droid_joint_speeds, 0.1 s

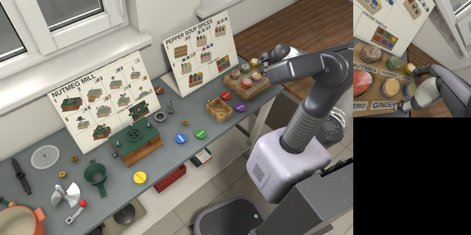R joints 101 71 72 95 63 58 -124, 559 -350 128, 0 0 -100, 93 -37 0, 68, tips 13 -1 104, 20 80 106, 5 79 106, -8 33 55. Torso joints 686. Base. Camera -172 446 1019, 55 -25 -79, -41 -91 0

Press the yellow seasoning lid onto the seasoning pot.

[-0.22, -0.04, 0.25, 0.68, -0.33, 0.30, 0.50, 0.16, 0.000, 0.000, 0.000, 0.000, 0.000, 0.000, 0.000, 0.000, 0.000, 0.000, 0.000, 0.000, 0.011, 0.000, 0.000, 0.00]
